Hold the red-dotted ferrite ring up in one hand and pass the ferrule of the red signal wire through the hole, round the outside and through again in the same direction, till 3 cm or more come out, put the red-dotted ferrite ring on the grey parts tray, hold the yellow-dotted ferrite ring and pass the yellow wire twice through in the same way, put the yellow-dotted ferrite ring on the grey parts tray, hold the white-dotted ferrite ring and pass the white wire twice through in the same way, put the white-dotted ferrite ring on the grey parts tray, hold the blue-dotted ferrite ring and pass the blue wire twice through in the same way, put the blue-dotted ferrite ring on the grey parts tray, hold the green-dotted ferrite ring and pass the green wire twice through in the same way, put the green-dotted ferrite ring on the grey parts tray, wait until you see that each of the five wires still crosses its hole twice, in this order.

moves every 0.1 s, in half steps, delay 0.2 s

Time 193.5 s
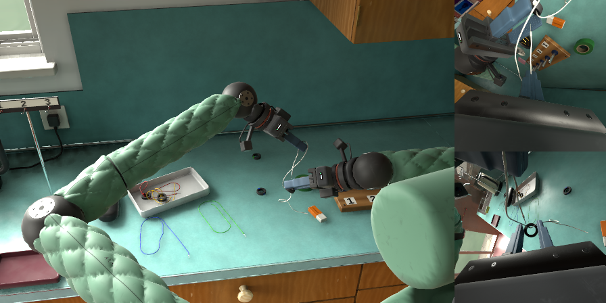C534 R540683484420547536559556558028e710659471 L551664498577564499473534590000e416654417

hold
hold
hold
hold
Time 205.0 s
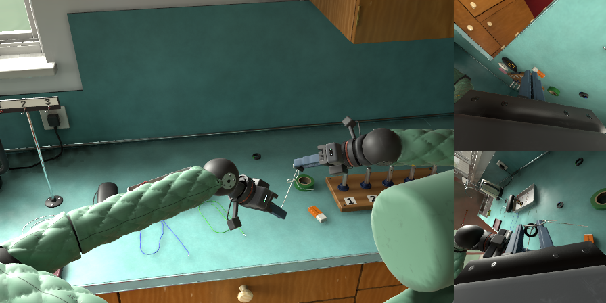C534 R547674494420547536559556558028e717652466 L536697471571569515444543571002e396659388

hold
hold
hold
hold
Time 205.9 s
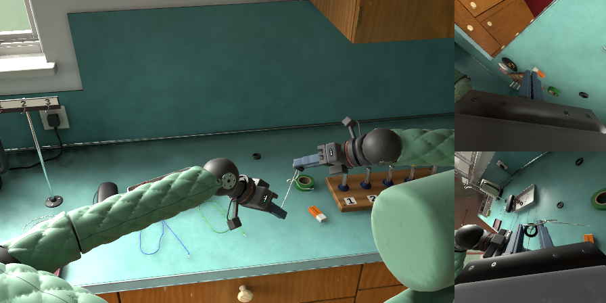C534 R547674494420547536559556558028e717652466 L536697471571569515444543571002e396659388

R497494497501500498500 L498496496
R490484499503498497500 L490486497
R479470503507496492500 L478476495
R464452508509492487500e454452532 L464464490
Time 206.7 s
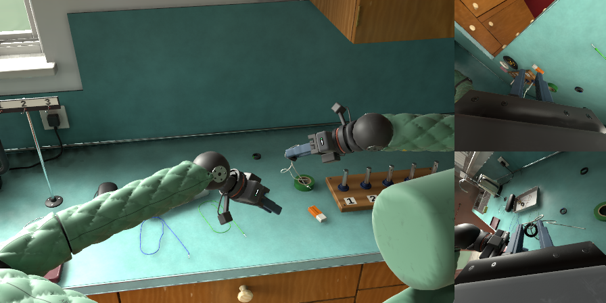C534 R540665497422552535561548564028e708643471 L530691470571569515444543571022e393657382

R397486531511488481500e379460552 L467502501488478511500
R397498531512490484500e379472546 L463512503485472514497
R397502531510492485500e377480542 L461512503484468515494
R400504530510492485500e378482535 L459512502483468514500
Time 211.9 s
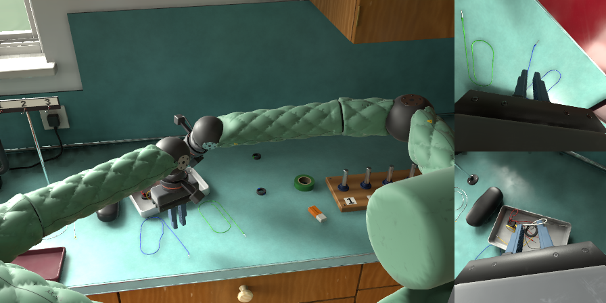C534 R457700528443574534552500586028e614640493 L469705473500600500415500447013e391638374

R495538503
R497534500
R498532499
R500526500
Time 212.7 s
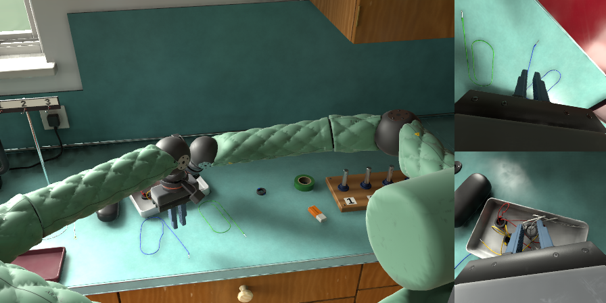C534 R454716530443574534552500586028e610650493 L469705473500600500415500447013e391638374

hold
hold
hold
hold
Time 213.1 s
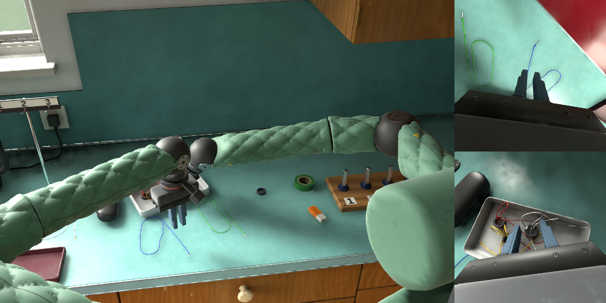C534 R454717530443574534552500586039e609651493 L469705473500600500415500447013e391638374

hold
R505494497
R512484492
R520472489e507492501
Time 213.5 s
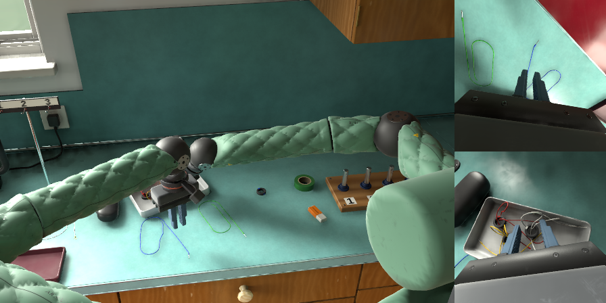C534 R454717530443574534552500586039e609651493 L469705473500600500415500447013e391638374

R526460485e514484502
R528452482e517480502
R528444482e517480502
R529440485500500500503e518476500
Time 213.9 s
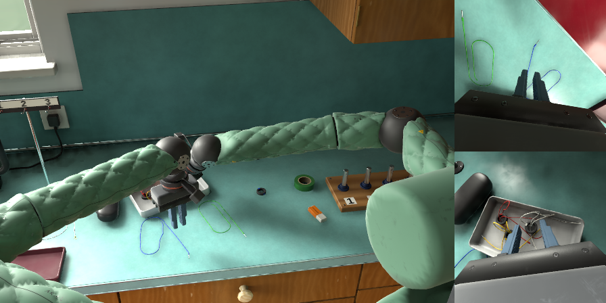C534 R457713528443574534552500586039e613647493 L469705473500600500415500447013e391638374

R537440487
R556454487500498500505
R579474488500496500500
R602492492500496500500e588506505
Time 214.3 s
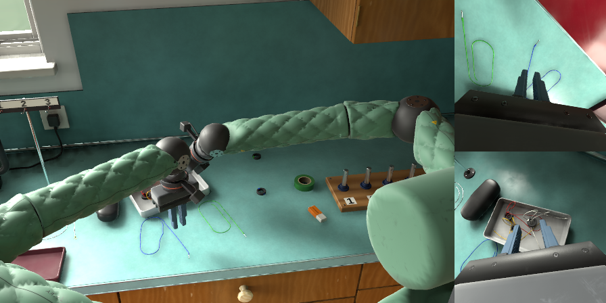C534 R463702525442574535552500586041e620640494 L469706473500600500415500447013e391638374

R612504493500496500500e594510501
R613506494500496500500e598508497
R612508493498496499500e596510493
R610504492498496499500e597510488
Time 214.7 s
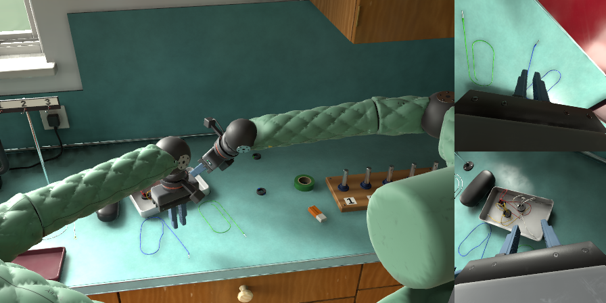C534 R482699524442574534550500587044e639638494 L469705473500600500415500447013e391638374

R613504491500496500500e601510484
R616504491500496500500e602512479
R616504494500496500500e600510475
R614504493498496499500e596510471
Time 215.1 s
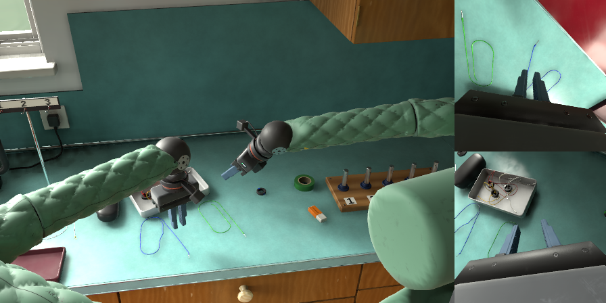C534 R504701522441574532547500588044e661639491 L469705473500600500415500447013e391638374

R604502492500496500500e590506469
R590504493500496500500
R569502496
R551502496
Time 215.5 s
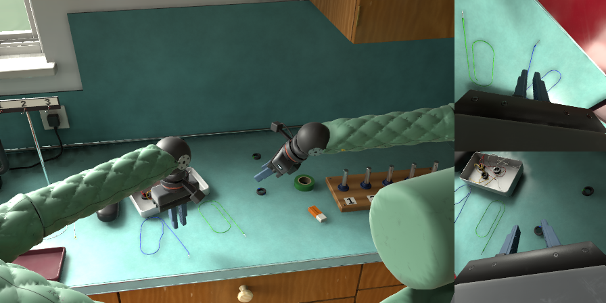C534 R527702521440574530545500589044e684640484 L469705473500600500415500447013e391638374

R525500498
hold
hold
R500496497
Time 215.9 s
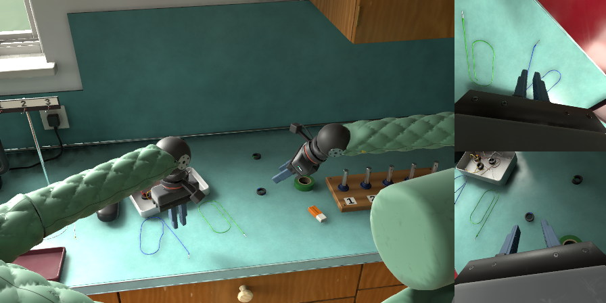C534 R537702520440574530544500590044e694641480 L469705473500600500415500447013e391638374

hold
R503496497
hold
L500496497
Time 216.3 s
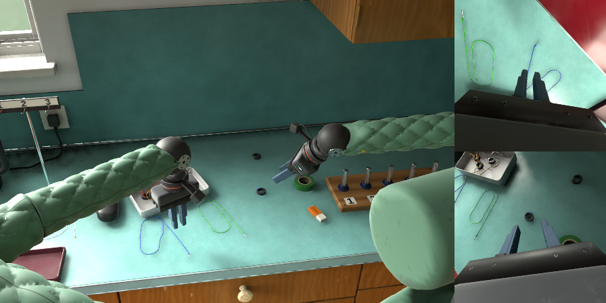C534 R538703520440574530544500590044e694641480 L469705473500600500415500447013e391638374

hold
hold
hold
R494506500500498500500
R483518504
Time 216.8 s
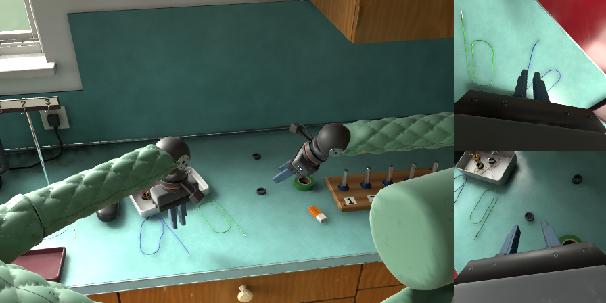C534 R538703520440574530544500590044e694641480 L469705473500600500415500447013e390638374

R472532508
R468536510e455518522
R467538508500498500500
R469534508
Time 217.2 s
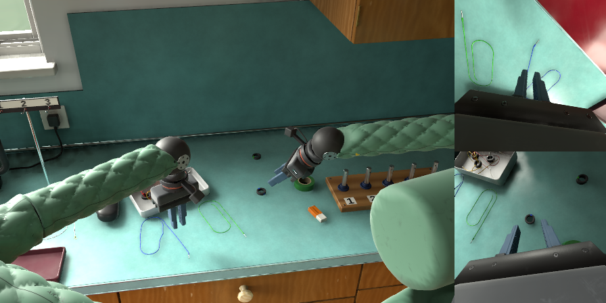C534 R534706522439574529543500590044e690643482 L469705473500600500415500447013e390638374

R476530506
R482528506500500500500
R486524507
R489520504
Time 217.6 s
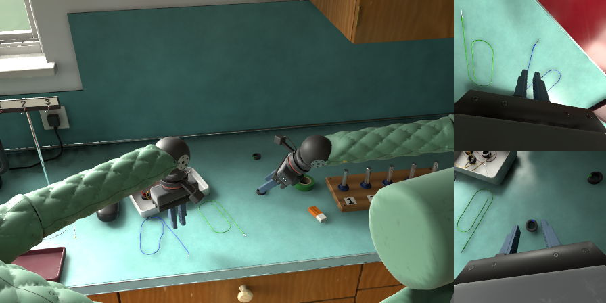C534 R527715524439574528542500591044e683646485 L469705473500600500415500447013e391638374

R493514502
R496510502
hold
hold
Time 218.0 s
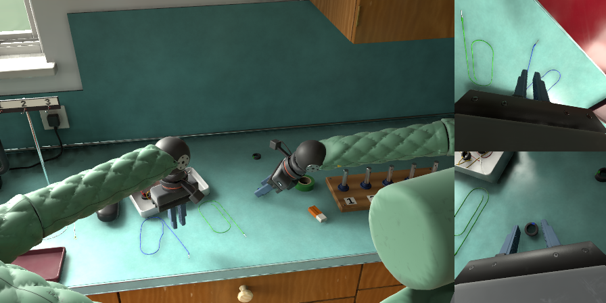C534 R525719525439574528542500591044e680649486 L469705473500600500415500447013e390638374

R503496497500500500460
R503498497500500500460
R501498498500500500462
hold
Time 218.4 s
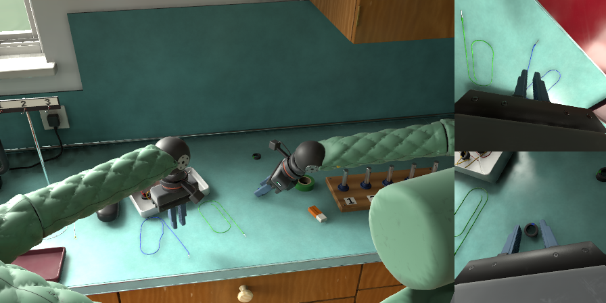C534 R524720525440575528542500591029e679650487 L469705473500600500415500447013e390638374

L503498500
L499510504500496500500
L494524510500494500500e506508518
L487540518498492499500e506514521
R504496498 L486548522498490499500e506524524
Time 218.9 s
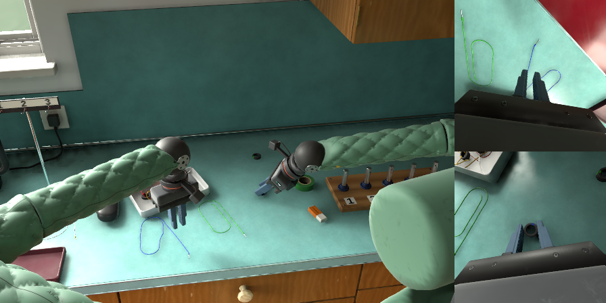C534 R524720525440575528542500591028e679650487 L469706473500600500415500447013e391639374

R505484497e493492502 L490550518500492500500e508524525
R507466495e497482500 L494542510
R508442491499500502500e498472499 L497532503502498501500
R505432485496500502500 L501526498
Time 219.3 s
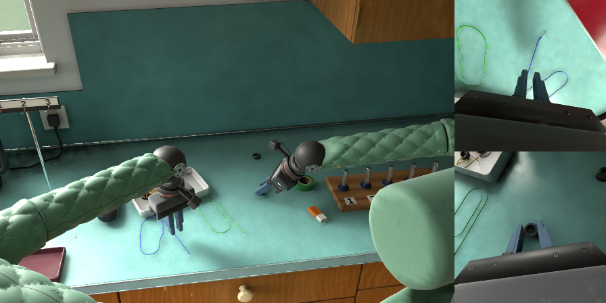C534 R525719525440575528542500591028e679649486 L466716477501600499419500442013e391642376

R485440466486498501500 L504514498
R462464443474498499500 L501504498500500500487
R444486431466498500500 L501500498
R433500424462498502500e434518522
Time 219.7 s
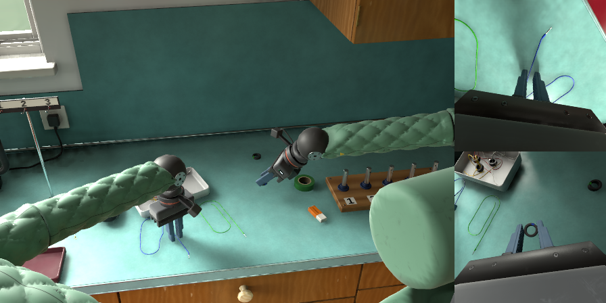C534 R524707522439575525542504591028e680643486 L465722478500600500419500441013e391644377

R430506422462498502500e428524523
R432506423462500502500e426530521 L503498500501500498500
R433506421462500502500e432536518 L504486501504502495500
R433506421462498502500 L504472501508504491500e495506488
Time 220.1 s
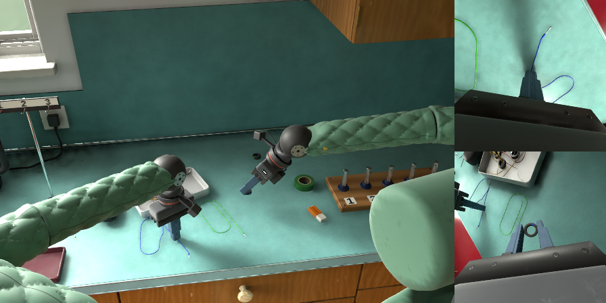C534 R511707507439579505541527587028e669643489 L465722478500600500419500441000e391644377

R433504421462498502500 L502458501512506484500
R433498419463498503500 L496448502515508479500
R434506417462498502500 L490460502519510474500
R433504421462498502500 L485466505521510473500
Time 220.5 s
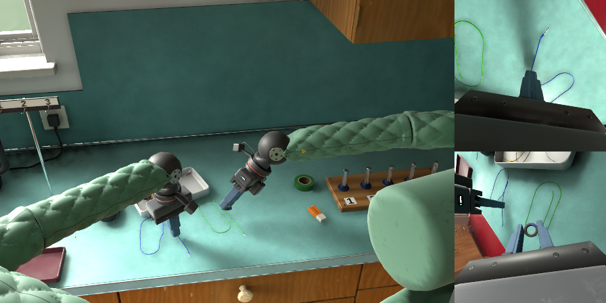C534 R497708492438577483540549577028e656649493 L466717478507600504418508443000e390644373

R435502428463500503500 L481470507520510470500
R439502432466500503500 L479474506520510470500
R444502433466500503500 L480472504520510470500
R444500433467498501500 L482472503521510473500e491520461
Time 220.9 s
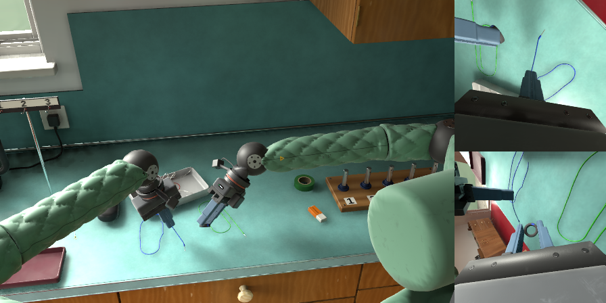C534 R482710476438569463539568561028e643660494 L462710479526595516418531451000e386648361

R447500436469498502500 L483472504519510474500e493518468
R449500440470500501500 L485476503517508477500e495518475
R459502452475500502500 L490482502513506482500e497516485
R471496467483500501500 L493486502509504489500
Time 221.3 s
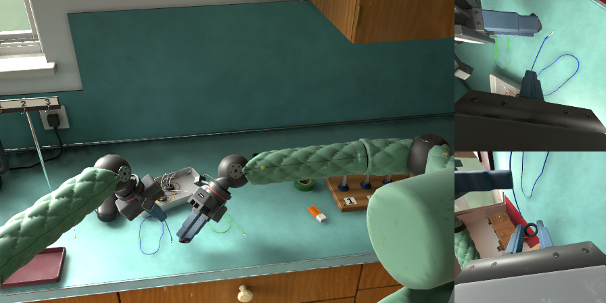C534 R472710465438560449538580547028e631671494 L458706480543587525422550461000e383651350

R487496481492500501500 L499492502505502494500
hold
hold
hold
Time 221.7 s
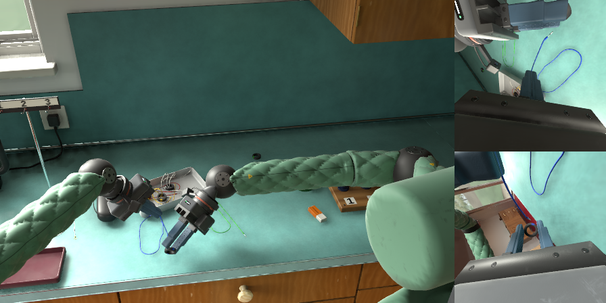C534 R463711456438551440538586533028e624678492 L456703481554579530428562469000e382653346

hold
L501496498
hold
L504496498
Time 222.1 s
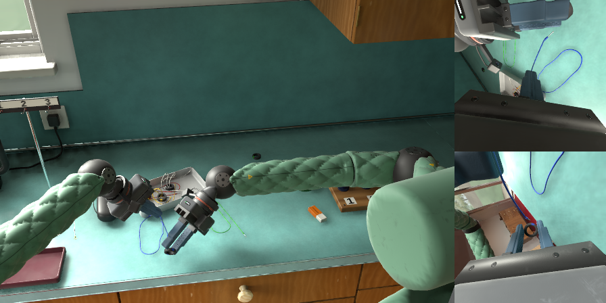C534 R463711456438550440538586533028e624678492 L456703481555578530428562469000e382653345

hold
hold
hold
R497500510
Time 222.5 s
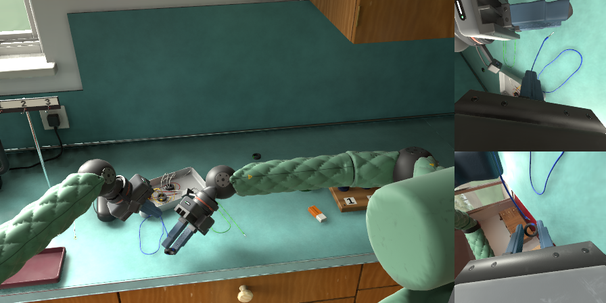C534 R463711456438550440538586533028e624678492 L456703481555578530428562469000e382653346

R490500521 L503496500
R489498528
R492494528
R497488529
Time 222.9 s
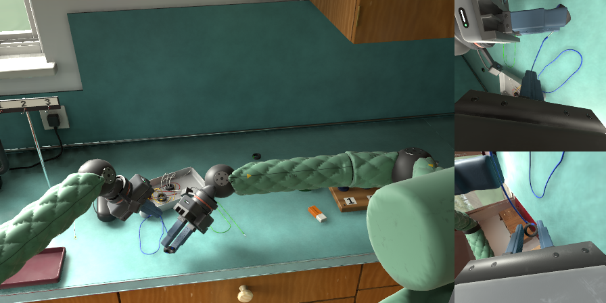C534 R462711458438550440538586533028e623679492 L456703481555578530428562469000e382653346

R498480527
R498476530
R495474533
R493476533
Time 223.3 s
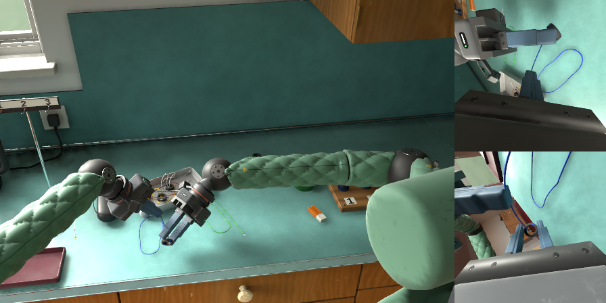C534 R461710463438550440538586533028e622678492 L456703481555578530428562469000e382653346

R491476535
R491480532500502503500
R492482528 L504496498500500500510
R495488515 L504496498
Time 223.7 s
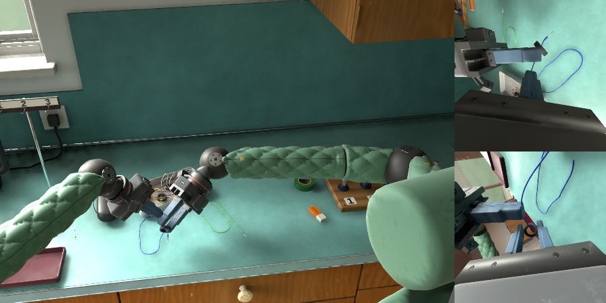C534 R459705471438550440538586533028e620677492 L456703481555578530428562469000e382653346

hold
hold
L500496497
L495488496
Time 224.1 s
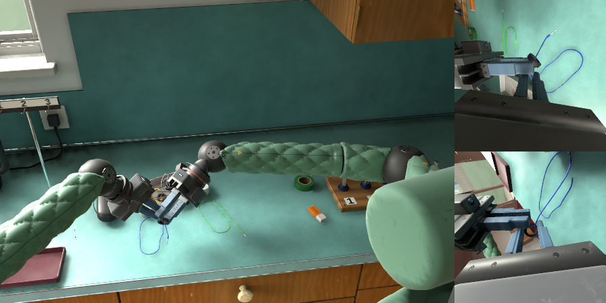C534 R457703475437550441537587533028e618676492 L456703481555578530428562469010e382653346

L488476492
L479460487
L474452478500500500506
L485458459507504495500
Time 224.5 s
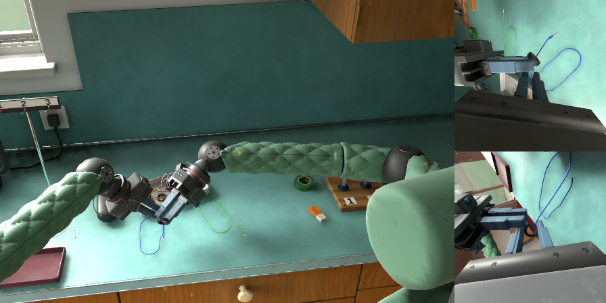C534 R457703475437550441537587533028e618676492 L454701481555578530428562469010e382653345

L500472442513510488513
L510484433517512483500
L516490435517512483503
L519494448515510486500
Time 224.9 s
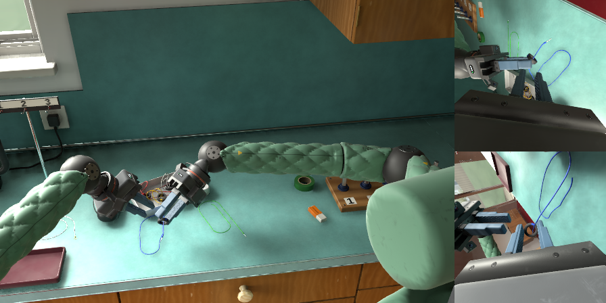C534 R457703475437550441537587533028e619676492 L451694473558575532429566474023e381653334

L514496465511508491500
L508496481
R503498500 L505496494501502498500
hold
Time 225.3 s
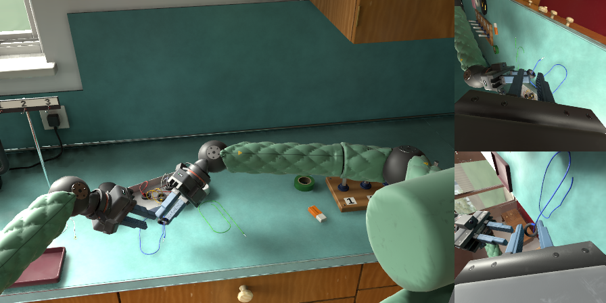C534 R457703475437550441537587533028e619677492 L453693463568565535435575487026e381655322

R504496498
L503496497
hold
L503496497
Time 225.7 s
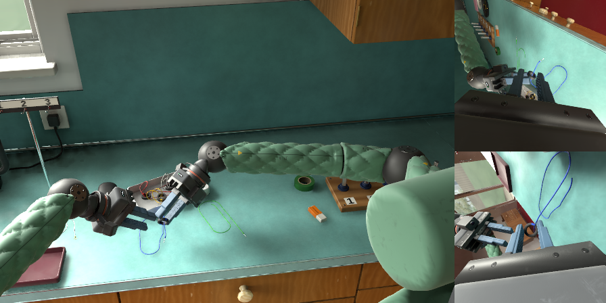C534 R457703475437550441537587533028e619677492 L454693462568564535436575488026e381655321

L503498497
hold
hold
L504496498
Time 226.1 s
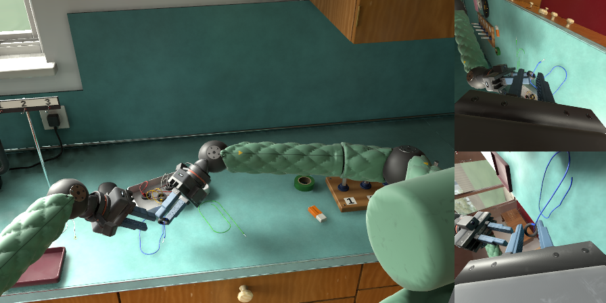C534 R458703475437550441537587533028e619677492 L453693462568564535435575488026e381655321

hold
hold
hold
L506508500507510504500
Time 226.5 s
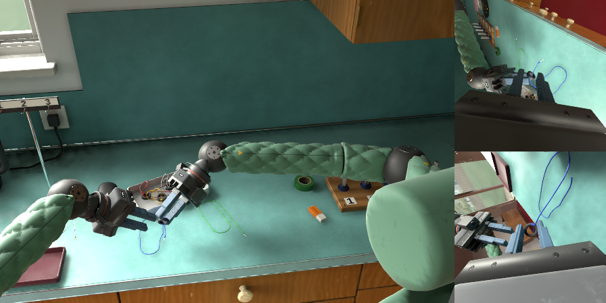C534 R458703475437550441537587533028e619677492 L454693462568564535436575488026e381655321

L508518499516518509500
R503496500 L511526499522524511500
L513528500525526514497
L514532499525526514500e499504523
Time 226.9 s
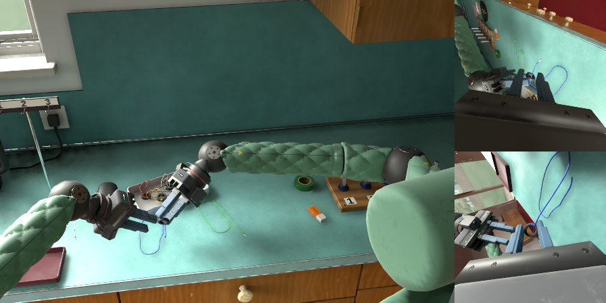C534 R458703475437550441537587533028e619677492 L454695462569564534433574495026e381656322

L517532502525524514500
L525532505521520510500
L533538510513514506500
L534534513
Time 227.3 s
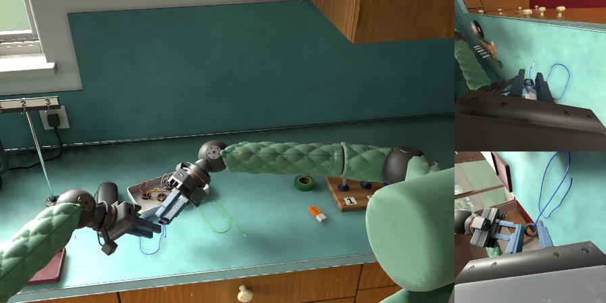C534 R458703475437550441537587533028e619677492 L457702462569564533428566521023e381657323

L529526512502502501500
R503496497 L519512506
hold
hold
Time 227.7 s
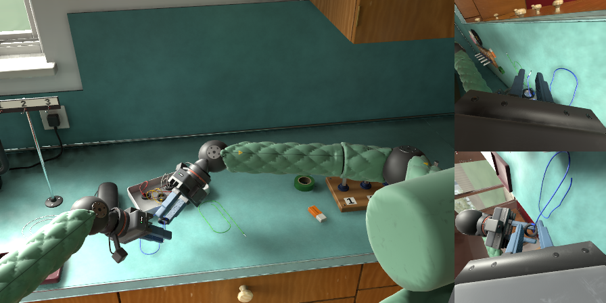C534 R458703475437550441537587533028e619677492 L462709465570564532428563529023e381659329

L501496498500500500477
hold
L503496500
hold
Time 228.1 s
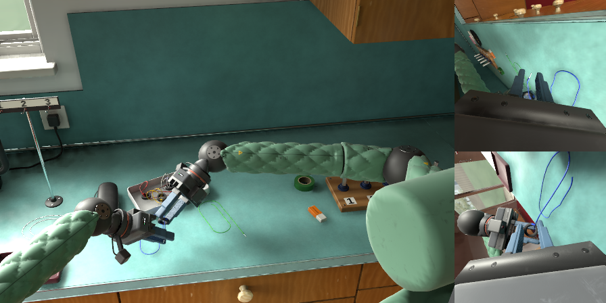C534 R458703475437550441537587533028e619676492 L463710465570564532428563529023e381659329

R501494498 L504496498502498501500
R498484509503498505500 L504492501506494500500
R494470519508496512500 L505486504511488499500
R491458532511496518500 L503484505514486499500
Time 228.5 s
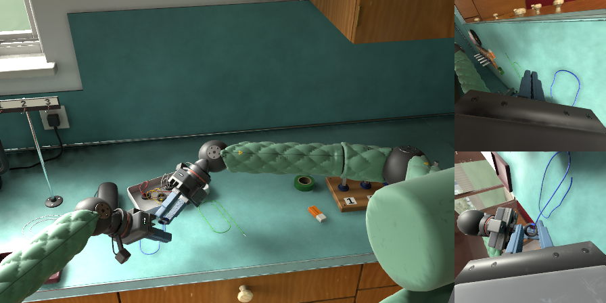C534 R458703475437550441537587533028e619676492 L463710465569564532428563529002e381659329

R489450538514496520500 L503484505514484499500
R487446539516494524500 L505484507515484497500
R486444541516494524500 L505482507517482496500
R488454532513496519500 L505482507515484497500
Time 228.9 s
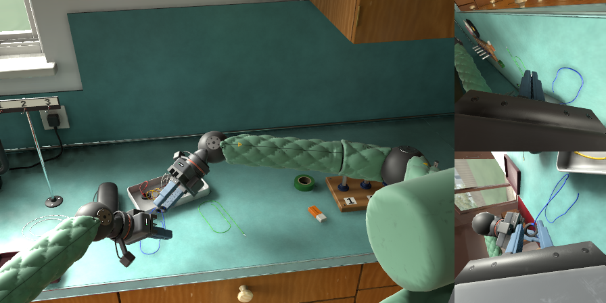C534 R455696481433547442527587540028e618677492 L464708466566561544426561528002e381659325

R492462525510496516500 L503484505515484497500
R497476513 L506484505515484497500
L505486504514486499518
L505488504508492499500
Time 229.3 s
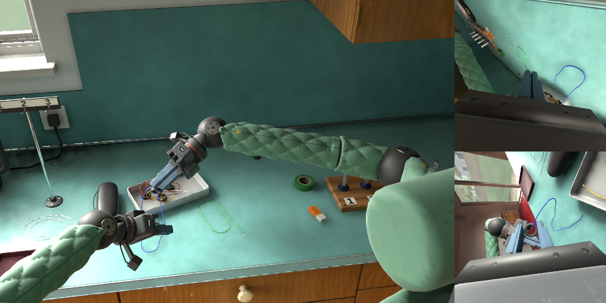C534 R453688488429543444514586549028e615677492 L464705468563555556424560526002e381659321

hold
L503496500
L501496496
L492486491
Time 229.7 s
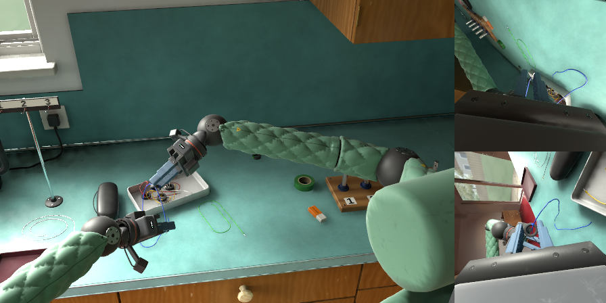C534 R452686489429542444511586550028e615678492 L464703469558549565423559525020e381659319

L480474486498502496505
L462458489496508489500
L447446497494512482500
L445438518495514478500
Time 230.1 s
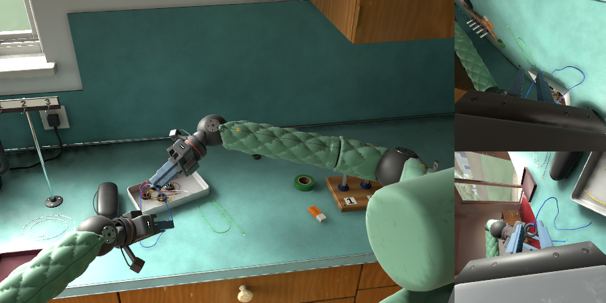C534 R452686489429542444511586550028e615677492 L462701468559549564424560525025e381658316

L449440538495516475500
L463454540495514478500
L475466529497510485500e498506546
R503494497502500501500 L490480512498504493500e498498527
